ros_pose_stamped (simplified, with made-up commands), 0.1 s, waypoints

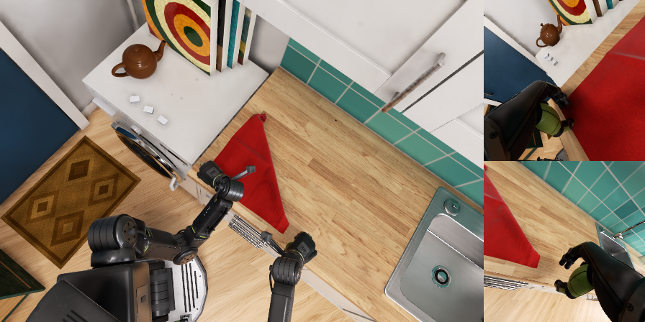R 560 131 1031, 0 -1 -100, 87 50 0, 31, tips 15 24 124, 23 70 126, 6 70 125, -10 40 66, -22 39 60. L 326 421 925, -3 2 -100, 51 -86 -3, 29, tips 15 -25 124, 24 -69 126, 6 -69 125, -10 -40 66, -21 -39 59. Camera 279 129 2083, 14 28 -95, 98 -14 10
right_pose: {position: {x: 0.5595, y: 0.1305, z: 1.0305}, orientation: {x: 0.501, y: 0.866, z: -0.002, w: 0.002}}
right_gripper: {position: 0.0310}
right_thumb: {thumb_x: 0.0148, thumb_y: 0.0239, thumb_z: 0.1240}
right_index: {index_x: 0.0233, index_y: 0.0699, index_z: 0.1256}
right_middle: {middle_x: 0.0063, middle_y: 0.0698, middle_z: 0.1252}
right_ring: {ring_x: -0.0098, ring_y: 0.0404, ring_z: 0.0662}
right_little: {little_x: -0.0215, little_y: 0.0391, little_z: 0.0598}
left_pose: {position: {x: 0.3258, y: 0.4214, z: 0.9253}, orientation: {x: -0.965, y: -0.263, z: 0.012, w: 0.014}}
left_gripper: {position: 0.0285}
left_thumb: {thumb_x: 0.0148, thumb_y: -0.0254, thumb_z: 0.1241}
left_index: {index_x: 0.0240, index_y: -0.0686, index_z: 0.1256}
left_middle: {middle_x: 0.0062, middle_y: -0.0692, middle_z: 0.1251}
left_ring: {ring_x: -0.0098, ring_y: -0.0400, ring_z: 0.0659}
left_little: {little_x: -0.0214, little_y: -0.0387, little_z: 0.0593}

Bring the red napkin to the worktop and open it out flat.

right_pose: {position: {x: 0.5599, y: 0.1309, z: 1.0299}, orientation: {x: 0.501, y: 0.866, z: -0.003, w: 0.002}}
right_gripper: {position: 0.0316}
right_thumb: {thumb_x: 0.0147, thumb_y: 0.0237, thumb_z: 0.1240}
right_index: {index_x: 0.0234, index_y: 0.0705, index_z: 0.1254}
right_middle: {middle_x: 0.0063, middle_y: 0.0704, middle_z: 0.1258}
right_ring: {ring_x: -0.0098, ring_y: 0.0404, ring_z: 0.0663}
right_little: {little_x: -0.0206, little_y: 0.0392, little_z: 0.0601}
left_pose: {position: {x: 0.3252, y: 0.4214, z: 0.9215}, orientation: {x: -0.964, y: -0.264, z: 0.015, w: 0.013}}
left_gripper: {position: 0.0291}
left_thumb: {thumb_x: 0.0149, thumb_y: -0.0255, thumb_z: 0.1243}
left_index: {index_x: 0.0240, index_y: -0.0687, index_z: 0.1256}
left_middle: {middle_x: 0.0062, middle_y: -0.0693, middle_z: 0.1251}
left_ring: {ring_x: -0.0098, ring_y: -0.0403, ring_z: 0.0655}
left_little: {little_x: -0.0210, little_y: -0.0389, little_z: 0.0591}
